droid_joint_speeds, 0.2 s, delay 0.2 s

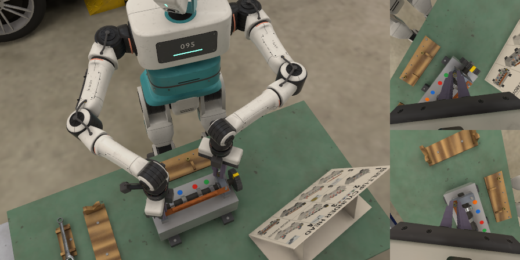R joints 81 28 -70 68 -104 101 149, 580 -207 169, 1 0 -100, -93 38 -1, 12. L joints 89 10 -87 77 -92 93 -150, 495 8 165, 0 0 -100, 60 80 0, 12. Torso joints 389. Base. Camera 1039 -197 1342, -52 12 -84, 26 96 -2

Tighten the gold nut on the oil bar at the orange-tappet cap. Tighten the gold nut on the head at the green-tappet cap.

[0.02, 0.01, -0.04, 0.01, 0.03, -0.03, -0.61, 0.79, 0.00, 0.00, 0.01, 0.00, 0.00, 0.00, 0.62, 0.79, 0.000, 0.000, 0.000, 0.00]
